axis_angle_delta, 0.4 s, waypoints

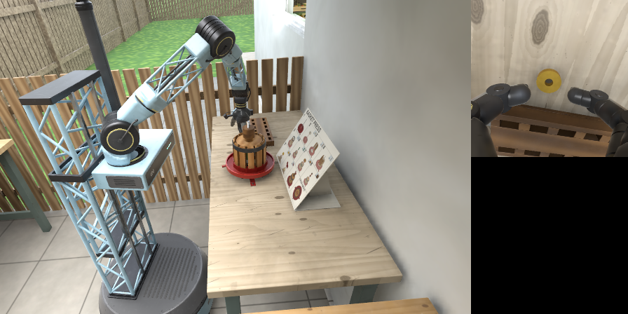R 455 542 40, -1 1 -100, -35 94 2, 47, tips 0 -36 159, 30 125 157, 0 34 161, -30 125 157. Base. Camera 641 -891 829, -14 83 -54, 99 12 -6

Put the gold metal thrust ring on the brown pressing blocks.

position: 0.2 0.1 -2.9; rotation: 0.81 -0.47 0.36 0.1; gripper: 3.7; thumb: 0.0 0.3 -0.1; index: 0.0 0.0 0.0; middle: 0.0 -0.7 -0.1; ring: 0.0 0.0 0.0
base: 0.0 0.0 0.0
